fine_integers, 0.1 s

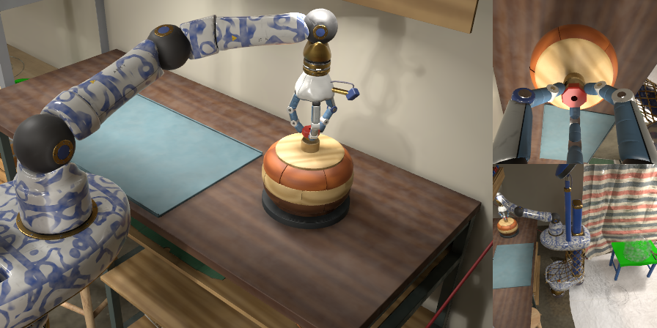R 618 -225 211, -1 0 -100, -96 28 1, 34, tips 0 -25 145, 21 12 145, -22 13 146. Base. Camera -409 -944 918, 63 56 -54, 67 -74 1
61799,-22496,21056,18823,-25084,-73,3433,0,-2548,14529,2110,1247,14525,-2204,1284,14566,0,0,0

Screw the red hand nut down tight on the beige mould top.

61742,-22397,21085,19252,-24746,-93,2137,0,-2648,14529,2210,1247,14525,-2304,1284,14566,-7,3,-1
